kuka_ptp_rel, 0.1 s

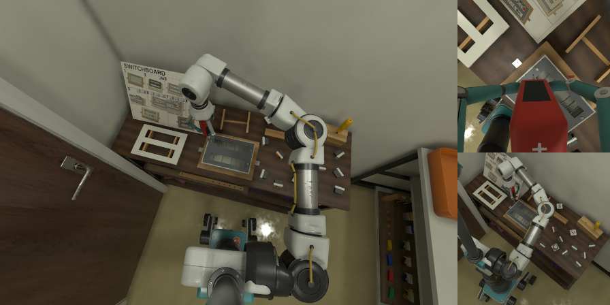R joints 110 5 -83 72 -83 101 -30, 543 132 203, 1 -1 -100, 14 -99 1, 38, tips 0 -27 197, 25 15 198, -18 12 197. Torso joints 237. Base. Camera 164 3 953, 36 3 -93, 9 -100 0

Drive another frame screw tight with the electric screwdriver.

PTP_REL {A1 -0.36, A2 -0.02, A3 0.55, A4 0.72, A5 -0.02, A6 0.33, A7 -10.46}
GRIP(23.5)
